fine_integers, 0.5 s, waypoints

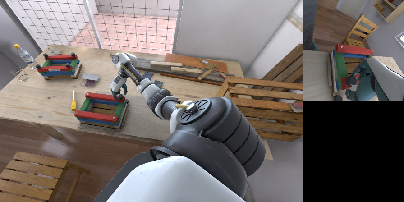R 499 -329 157, 0 -1 -100, 17 99 -1, 25, tips 14 19 124, 15 75 125, 7 44 74, -10 40 66, -21 39 59. Base. Head -51 54. Camera 39 -62 793, 37 -45 -81, -77 -64 0
49867,-32910,15722,2644,31253,-205,2522,1436,1903,12379,1499,7477,12542,664,4372,7430,-971,4047,6582,-2138,3929,5938,0,0,0,-8824,9395

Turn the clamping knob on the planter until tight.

49861,-32870,15830,-3319,31319,-104,2616,1445,1913,12380,1494,7469,12543,664,4377,7444,-975,4046,6586,-2102,3908,5885,61,36,1,-8818,9394
